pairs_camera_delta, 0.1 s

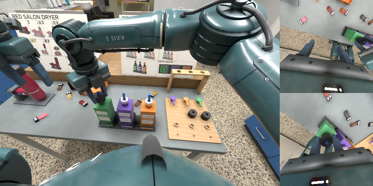R -151 14 397, 1 69 73, 67 -54 50, 36. L -323 -36 325, 0 69 72, 100 2 -2, 76. Base. Head 5 46. Camera 466, 0 -69 -72

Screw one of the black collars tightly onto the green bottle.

R: position x=+0 y=+4 z=+4 grip=-15 | base forward=+0 left=+0 turn_left=+0.0
